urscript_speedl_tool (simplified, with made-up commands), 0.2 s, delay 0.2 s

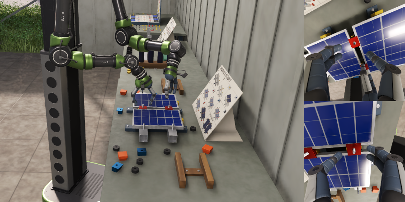R -14 734 1617, 0 100 0, -100 0 -5, 59, tips 0 -39 146, 12 37 146, -12 37 146. L 126 678 1623, 0 100 0, -41 0 -91, 59, tips 0 39 146, 12 -38 147, -12 -37 146. Base. Camera 845, 2 41 91, 100 -5 0

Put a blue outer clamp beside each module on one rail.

right: speedl(in_tool([0.093, 0.025, -0.067, -0.01, 0.00, 0.48]), a=5)
right: rq_move(107)
right: set_thumb([0.000, -0.048, 0.000])
right: set_index([0.000, 0.050, 0.000])
right: set_middle([0.000, 0.051, 0.000])
left: speedl(in_tool([-0.061, 0.008, -0.026, 0.00, -0.01, -0.09]), a=5)
left: rq_move(107)
left: set_thumb([0.000, 0.044, 0.000])
left: set_index([0.000, -0.043, 0.000])
left: set_middle([0.000, -0.048, 0.000])
set_base([0.000, 0.000, 0.00])
